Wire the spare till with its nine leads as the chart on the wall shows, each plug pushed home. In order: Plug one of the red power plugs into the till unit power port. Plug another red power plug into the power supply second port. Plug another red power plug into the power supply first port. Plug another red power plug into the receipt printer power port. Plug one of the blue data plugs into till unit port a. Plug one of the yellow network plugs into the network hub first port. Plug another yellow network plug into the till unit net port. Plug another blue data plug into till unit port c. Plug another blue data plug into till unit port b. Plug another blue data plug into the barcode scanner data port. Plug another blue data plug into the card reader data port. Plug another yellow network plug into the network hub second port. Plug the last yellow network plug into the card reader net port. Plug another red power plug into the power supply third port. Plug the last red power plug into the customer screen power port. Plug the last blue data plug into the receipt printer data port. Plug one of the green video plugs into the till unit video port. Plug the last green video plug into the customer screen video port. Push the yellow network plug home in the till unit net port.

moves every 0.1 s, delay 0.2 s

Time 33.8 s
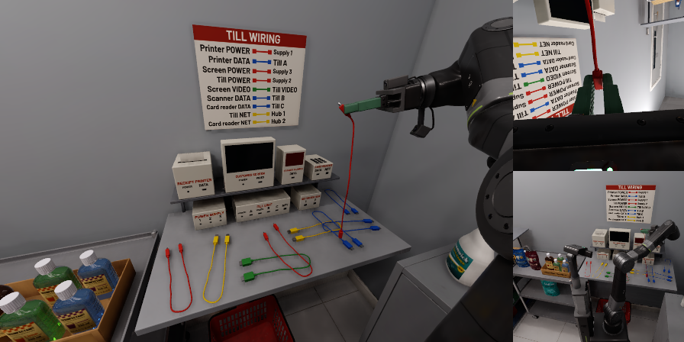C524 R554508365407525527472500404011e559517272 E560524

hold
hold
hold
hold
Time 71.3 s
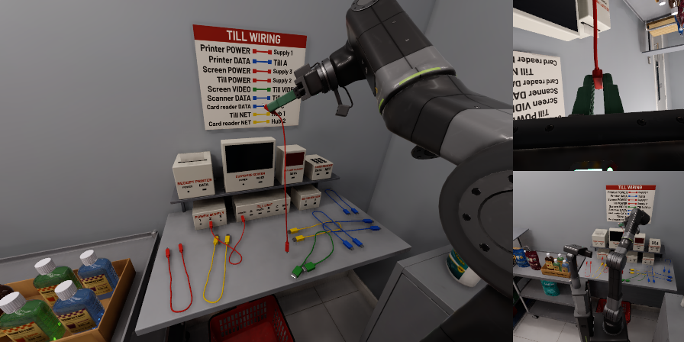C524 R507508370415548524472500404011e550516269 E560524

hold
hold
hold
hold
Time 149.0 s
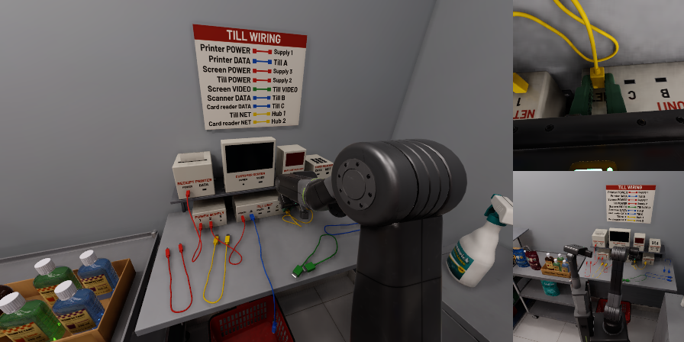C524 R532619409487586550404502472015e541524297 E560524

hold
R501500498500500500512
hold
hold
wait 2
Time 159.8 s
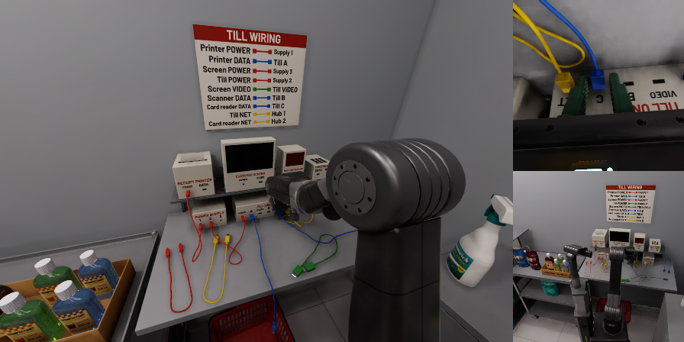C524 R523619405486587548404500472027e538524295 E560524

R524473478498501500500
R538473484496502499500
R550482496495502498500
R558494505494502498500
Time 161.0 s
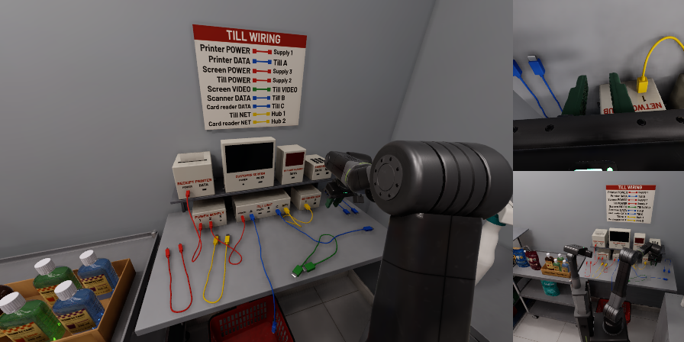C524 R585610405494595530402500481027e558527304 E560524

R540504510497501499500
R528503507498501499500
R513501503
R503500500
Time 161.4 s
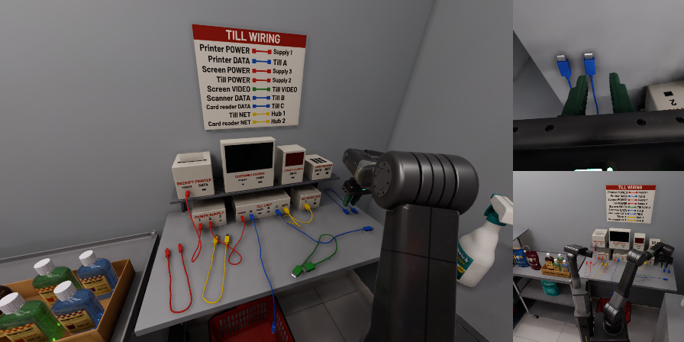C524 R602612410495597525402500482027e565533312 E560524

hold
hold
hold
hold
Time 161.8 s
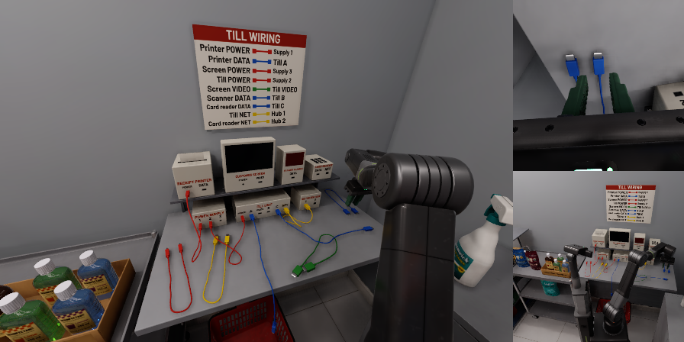C524 R604612410496597525401500483027e567535315 E560524

R499498499
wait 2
R500500499
R499508501
R499517503500501500500
R499522505
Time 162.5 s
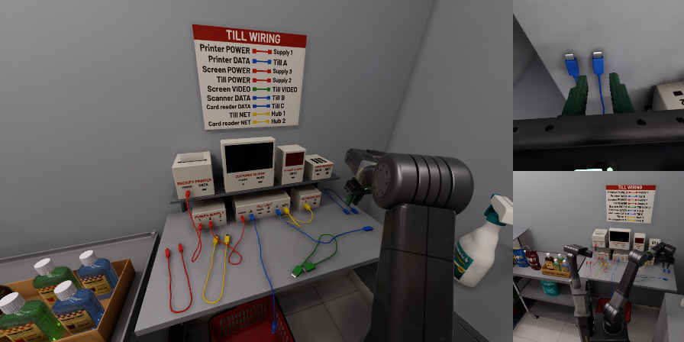C524 R604612411496597525401500483027e567535315 E560524

R499523505501501500500
R498519504
R499513502
R500506500
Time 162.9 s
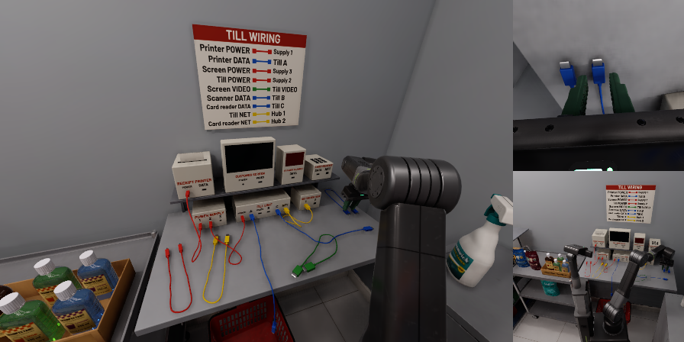C524 R604623413496597525401500484027e567538319 E560524

R500501499
hold
hold
R500499499500500500473
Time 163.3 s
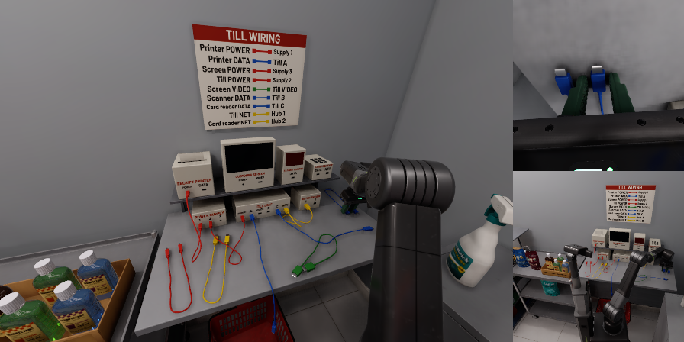C524 R604625414496597525401500484027e567539320 E560524

hold
hold
hold
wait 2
R499494498500503500500
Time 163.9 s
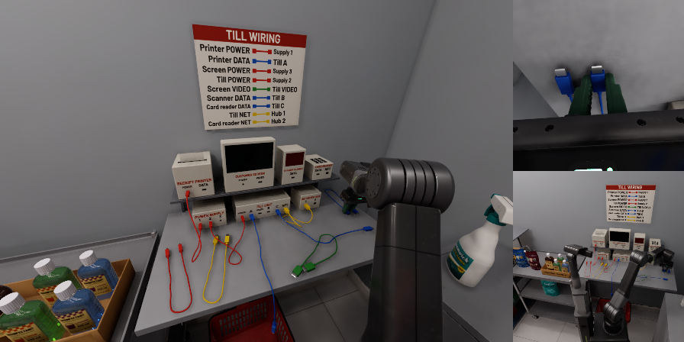C524 R604625414496597525401500484016e567539320 E560524

R499486497500508500500
R498482495500515500500
R496483492500523500500
R494486489500527500500
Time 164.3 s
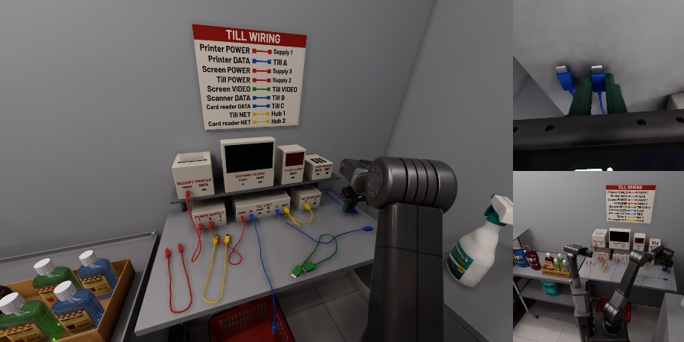C524 R603621413499597525400500497016e566537318 E560524

R494490487500528500500
R494494486500529500500
R493497486500530500500
R494500486500530499500
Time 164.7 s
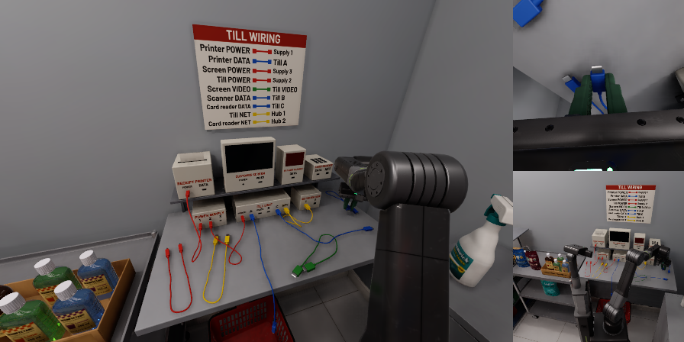C524 R601617409508597524406500534016e563533314 E560524

R494505486500529500500
R494508488500528500500
R495511489500527500500
R496514492500523500500
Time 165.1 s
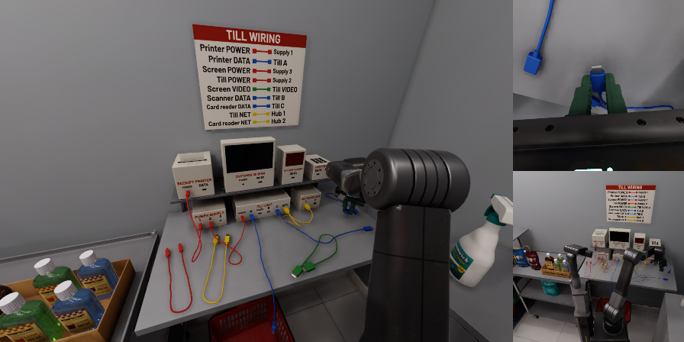C524 R599618403518597518430500572016e559531311 E560524

R498515495500515500500
R500512497500508500500
hold
hold
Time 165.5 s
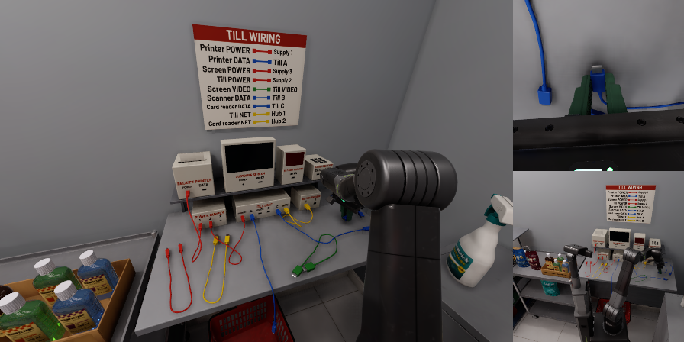C524 R597625401523597511455500589016e557532313 E560524

hold
hold
R499499499500500500519
hold
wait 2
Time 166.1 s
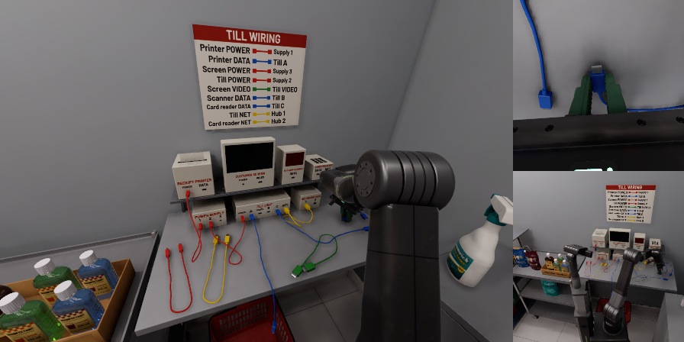C524 R597625401523597511455500589016e557532313 E560524

hold
hold
R499495498501498500500
R497487497501495500500
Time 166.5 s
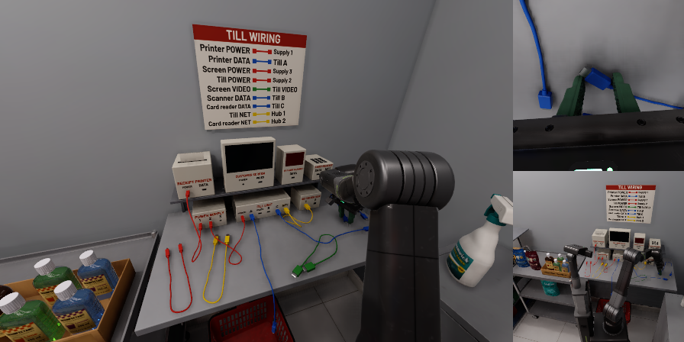C524 R597625401523597511455500589035e557532313 E560524

R496483497501488499500
R496485498501479498500
R497489498501473498500
R497491498502471498500
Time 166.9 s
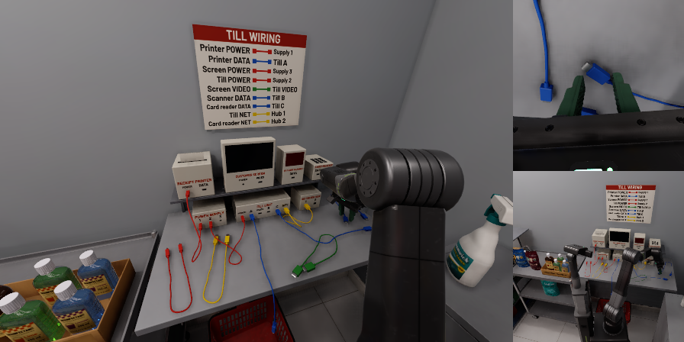C524 R596620400522596516443500582035e557530308 E560524

R498491498502471498500
R499491498503471499500
R499492498503471499500
R500492499503471499500
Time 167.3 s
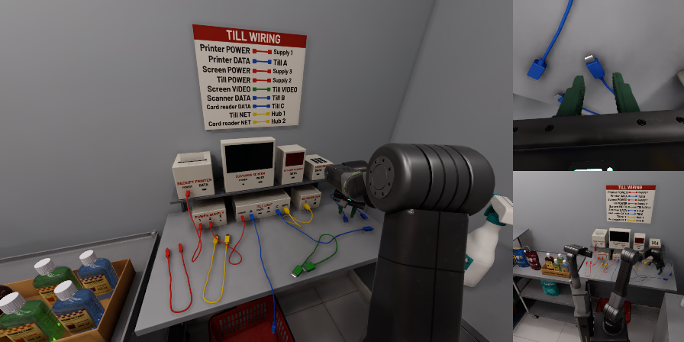C524 R595617400517595525416500555035e557527304 E560524

R500492499502471499500
R501493499502471500500
R501493499503471500500
R502493500503470500500
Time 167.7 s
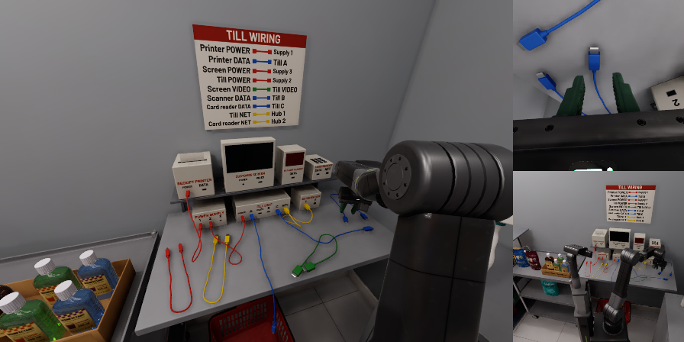C524 R595613400503594535400500507035e560525299 E560524

R503494500503470501500
R504494500503471501500
R504494499502471501500
R504495499502471502500
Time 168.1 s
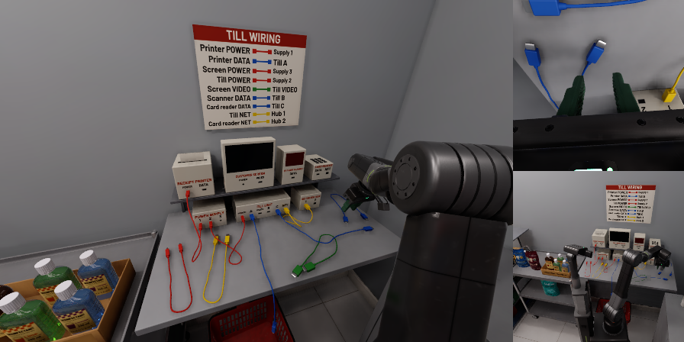C524 R596611400485592536407500463035e564527301 E560524

R506497500502471502500
R506497500502471502500
R506498500502471502500
R506499500502470502500
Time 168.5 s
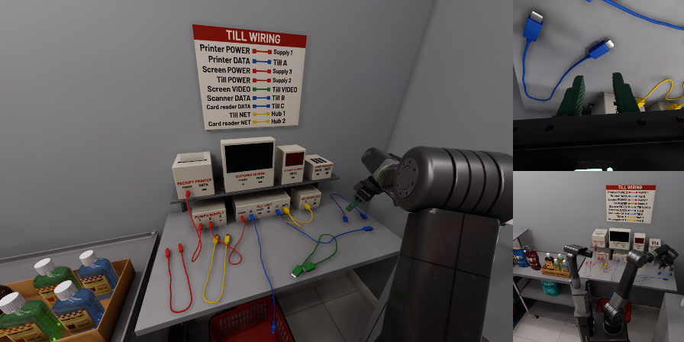C524 R598609400469591528432500427035e571531308 E560524

R507501500502470503500
R507503500501471503500
R506504500501472503500
R505505500500473502500
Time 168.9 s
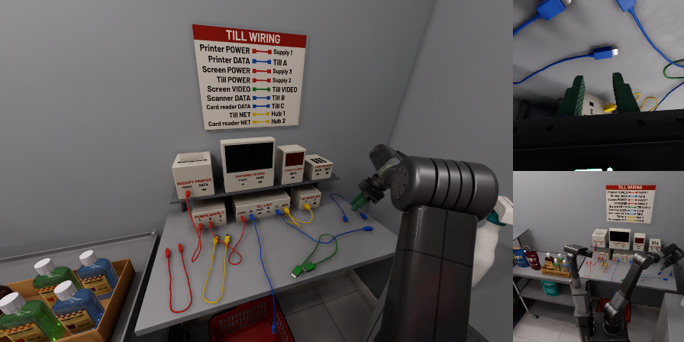C524 R601609401455589513472500404035e578540318 E560524

R504505500500477502500
R502505500500482502500
R501504498500489501500
hold
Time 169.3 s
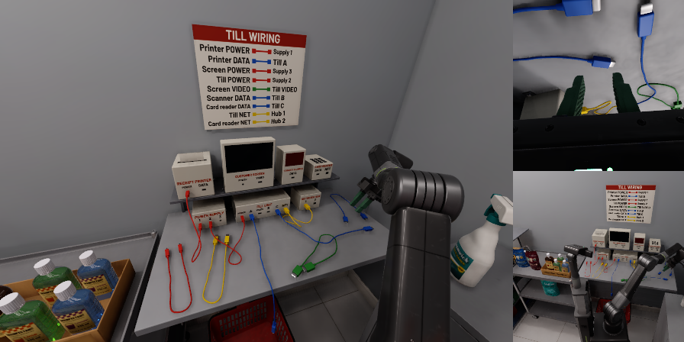C524 R603612402451587495510500400035e582549327 E560524

hold
R499499499500500500500
hold
R499501499501496499500
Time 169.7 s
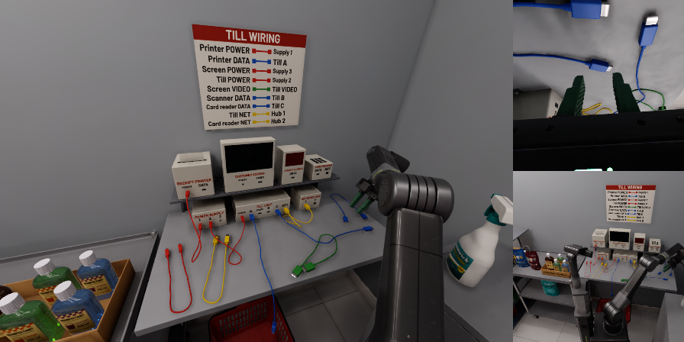C524 R603613401451587492516500401035e582550328 E560524

R497504498501488497500
R494507498501480495500
R493508498502476494500
R494508497504474493500
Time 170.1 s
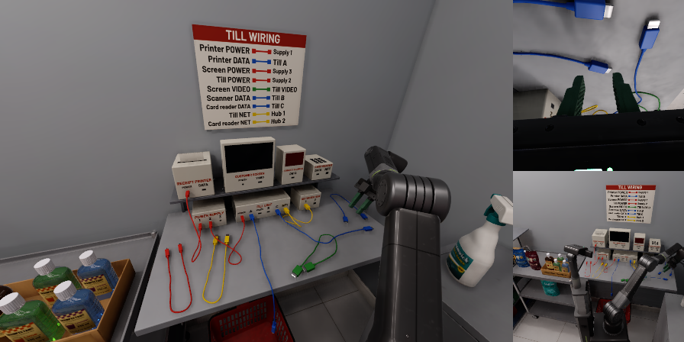C524 R603614401453588488525500403035e581551330 E560524

R494507497504474493500
R494508498504475494500
R495511498504477495500
R495513497503483497500
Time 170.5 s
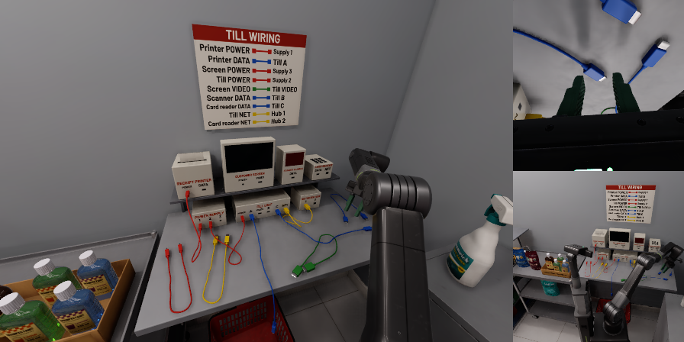C524 R600618401469592477559500420035e575552332 E560524

R495514497502492499500
R496511498
R498507498
hold
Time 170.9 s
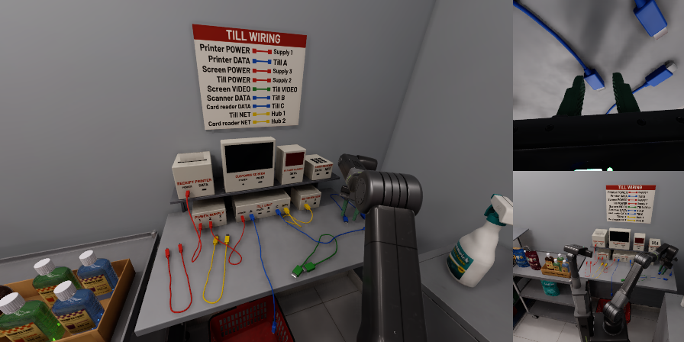C524 R598623400479595475578500437035e571551332 E560524

hold
R502495499
R505483500
R506475500
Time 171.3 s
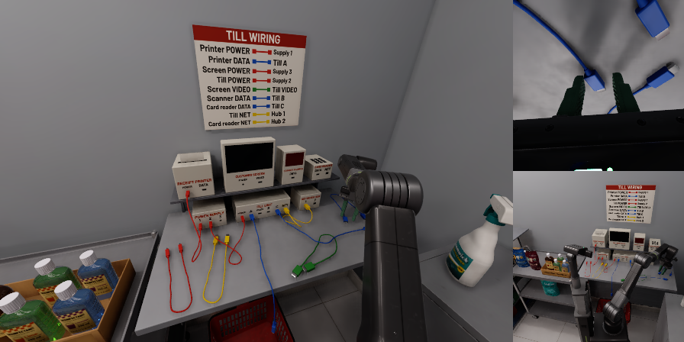C524 R598623401479595476578501437035e571551333 E560524

R505476499
R503486499
hold
hold
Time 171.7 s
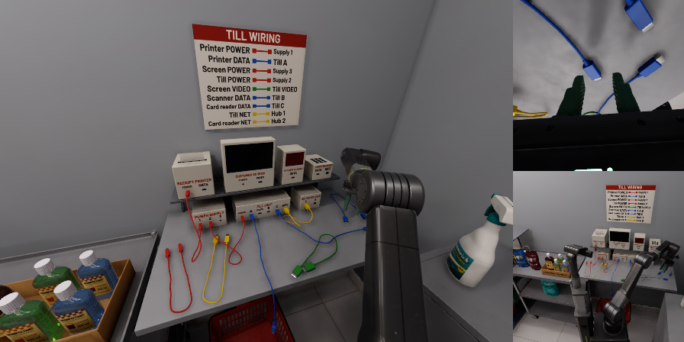C524 R600615401479595475578501437035e572551332 E560524

hold
R498498498500507499492
R497497497500516499500
R498496496501523500500
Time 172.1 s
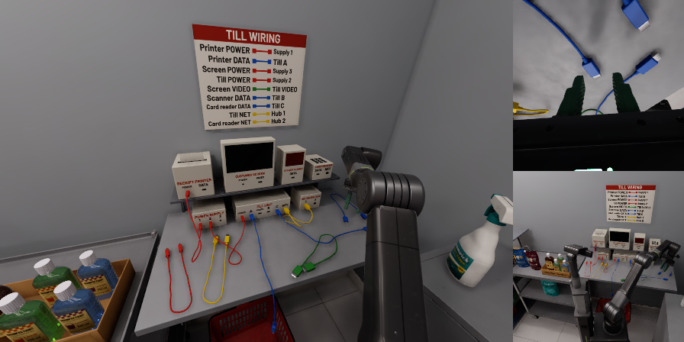C524 R601614401479595475577500436035e572551332 E560524

R498497497501527500500
R498497498501529499500
R498497498500529499500
R498497497500530499500
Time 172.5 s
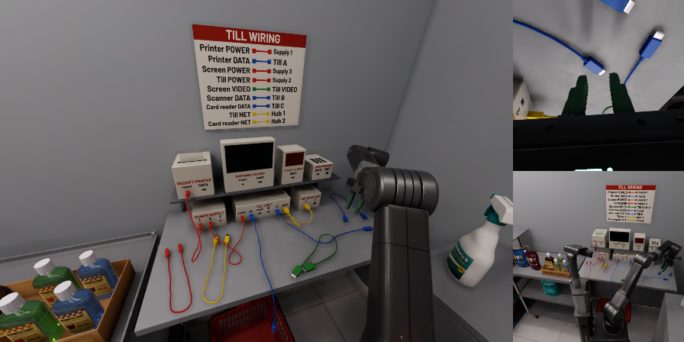C524 R599613400472595487543500410027e573545326 E560524

R498497497501530499500
R499496497501530499500
R499497498500530500500
R498497498500529500500
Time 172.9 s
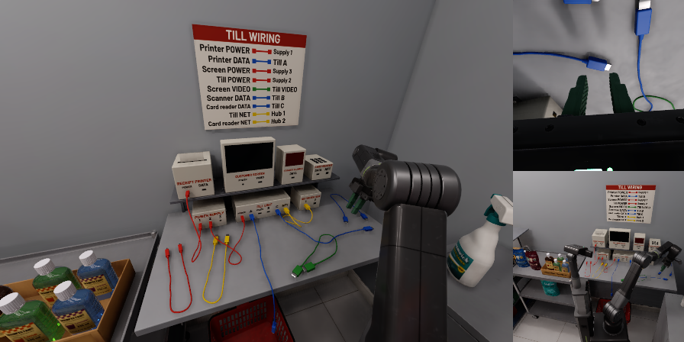C524 R599612400470595499505500400027e572541321 E560524

R498497497500529499500
R498497497500530499500
R498497498500530499500
R498497498500530499500
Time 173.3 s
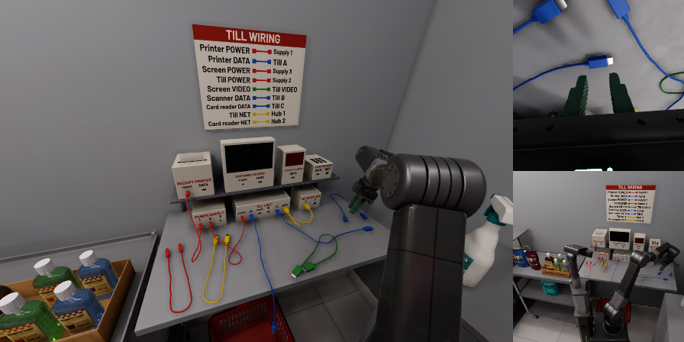C524 R598612399474596513454500411027e569534312 E560524

R498498497499530499500
R499498497499529499500
R498498497500529500500
R497498497500530500500
